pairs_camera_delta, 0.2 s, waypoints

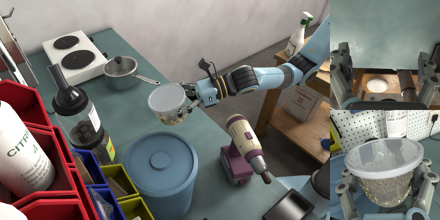R 8 -15 697, -95 31 10, -13 -64 76, 85. L 402 404 439, 7 69 72, -54 -58 61, 104. Camera 789, -6 -69 -72

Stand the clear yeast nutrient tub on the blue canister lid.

R: position x=-9 y=+33 z=-44 rotation rx=-0.5 ry=-2.7 rz=-3.0 grip=-9 | L: position x=+0 y=+0 z=+0
